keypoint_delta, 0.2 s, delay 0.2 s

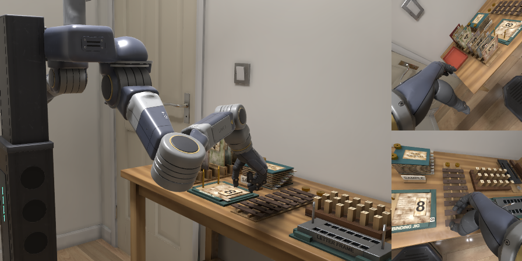R 145 368 1191, -26 92 30, 96 21 19, 29, tips 15 25 124, 23 69 126, 6 69 125, -10 40 66, -21 39 60. L -266 184 1585, -10 99 -7, -92 -12 -37, 96, tips 15 12 123, 21 -106 124, 4 -106 125, -13 -107 122, -28 -104 102. Base. Camera 443, 0 18 98, 100 -2 0

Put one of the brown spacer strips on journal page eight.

R483497500547527433545508468t500500500i500500500m500500500r500500500l500500500 L500500500 B500500500
